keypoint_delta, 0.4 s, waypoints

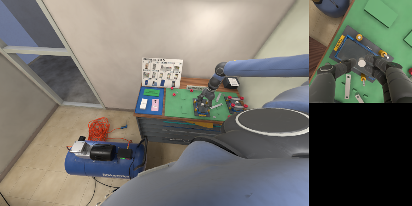R 425 806 611, 0 100 0, -42 0 91, 22, tips 0 -23 176, 15 21 177, -15 22 178. Base. Head -28 52. Camera 879, 0 79 61, 100 0 0

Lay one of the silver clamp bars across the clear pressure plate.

R500497500501500496498500504t500497501i500502501m500502500 E500500
